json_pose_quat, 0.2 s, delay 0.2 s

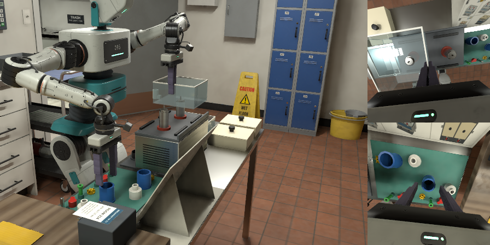R 382 -468 94, 0 0 -100, -2 -100 0, 73. L 424 -9 307, 1 0 -100, -2 -100 0, 3. Base. Camera 1041 -1440 687, -34 88 -32, 93 37 3
{"right": {"position": [0.382, -0.468, 0.094], "rotation": [0.002, 1.000, -0.008, 0.001], "gripper": 0.073}, "left": {"position": [0.424, -0.009, 0.307], "rotation": [0.002, -1.000, 0.011, -0.004], "gripper": 0.003}, "base": [0.000, 0.000, 0.000]}

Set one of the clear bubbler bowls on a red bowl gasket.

{"left": {"position": [0.425, -0.009, 0.304], "rotation": [0.008, -1.000, 0.011, -0.004], "gripper": 0.000}}
